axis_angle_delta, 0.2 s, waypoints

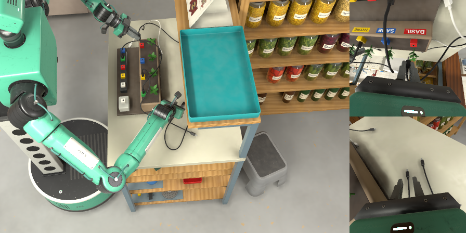R 652 -77 68, 43 55 -71, 79 -62 0, 28. L 499 293 178, 70 -24 -67, 31 95 -2, 11. Base. Camera 512 -987 1649, 6 47 -88, 99 -15 -1

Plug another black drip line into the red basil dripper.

right position: 0.0 0.0 0.0
left position: -0.1 0.1 -0.6; rotation: 0.27 -0.01 -0.96 0.2; gripper: 0.0
base: 0.0 0.0 0.0
